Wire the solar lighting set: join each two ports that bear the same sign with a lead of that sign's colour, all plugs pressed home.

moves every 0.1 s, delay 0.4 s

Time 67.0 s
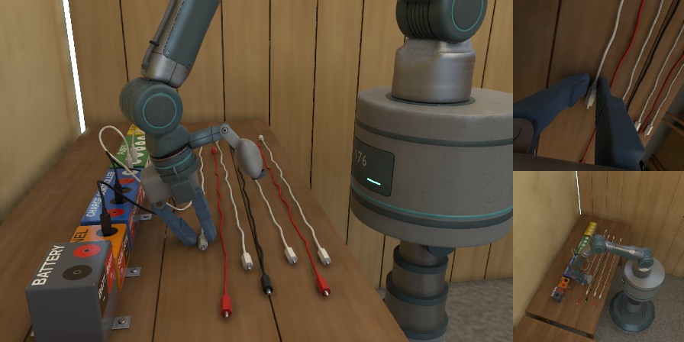C519 R479597427526594521594470514014e508458439

hold
hold
R499498501
R500489502500501501500
R503475504498508495500
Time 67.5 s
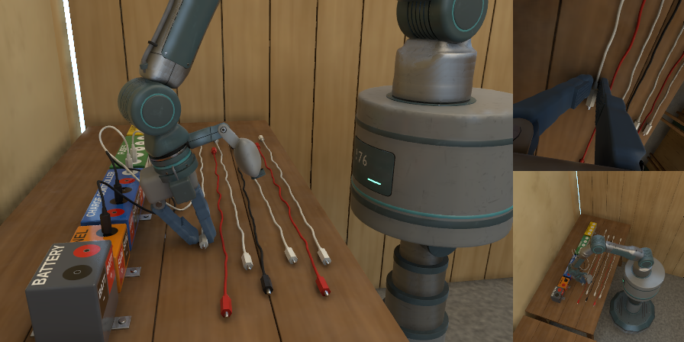C519 R479597427527594520594469515011e508459439

R504464508494515490500
R502459516491522485500
R500459523490525482500
R497463528489527480500
R496466530488527479500
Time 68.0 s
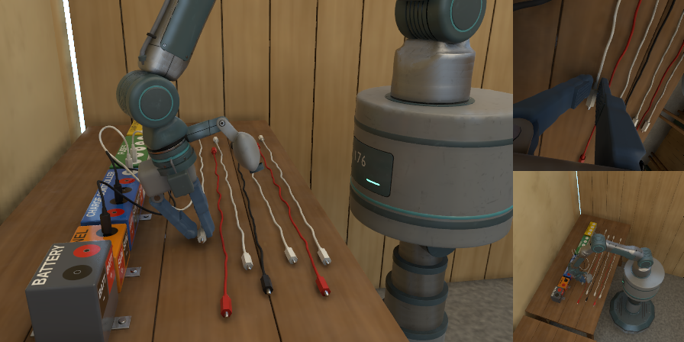C519 R478592428529594519594469511011e509455441

R495469533488527479500
R494471534488527480500
R493474535488527480500
R492475535488527480500
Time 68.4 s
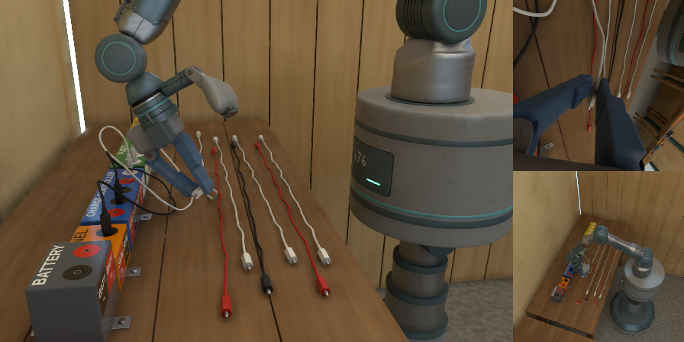C519 R478576436552585493584448486011e505450458

R490477536488527480500
R488478537488527481500
R487479538487527481500
R486480538487527480500
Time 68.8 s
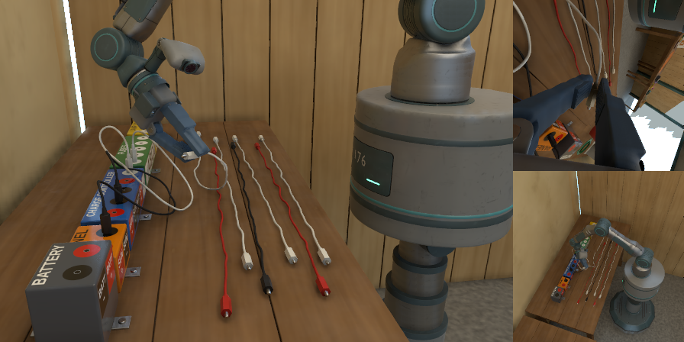C519 R475564449564565458557424469011e499454479

R485482538487527480500
R484483538487526480500
R483484539486526481500
R482485540486526481500
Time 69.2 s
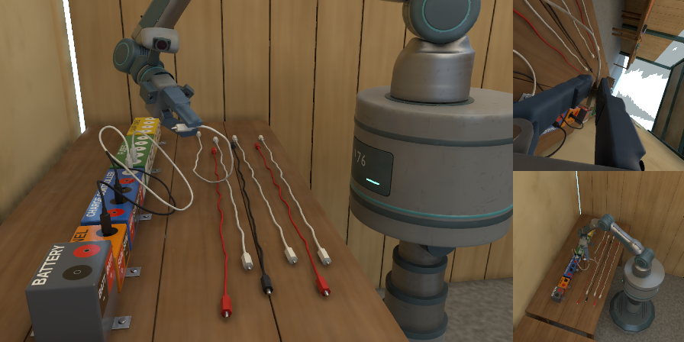C519 R470554464556538426521408468011e497461500

R481487541486527481500
R479487541487526481500
R478489542486526481500
R477491542485525481500
